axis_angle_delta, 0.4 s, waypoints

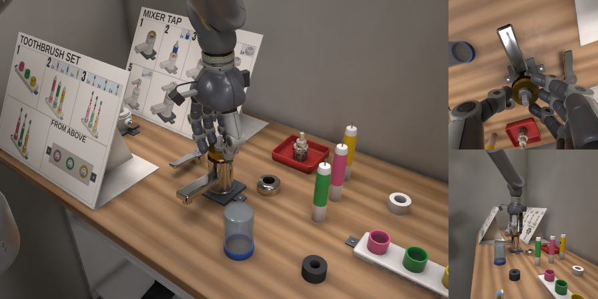R 570 -183 123, 0 0 -100, 63 78 0, 43, tips 0 -30 176, 30 21 176, 0 36 179, -30 22 176. Base. Camera -111 -482 616, 76 33 -56, 38 -93 -2

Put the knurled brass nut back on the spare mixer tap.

position: -0.2 0.3 -0.1; rotation: 0.00 0.00 -1.00 48.9; gripper: 2.8; thumb: 0.0 1.1 -0.3; index: 0.0 0.0 0.0; middle: 0.0 -1.9 -0.5; ring: 0.0 0.0 0.0
base: 0.0 0.0 0.0
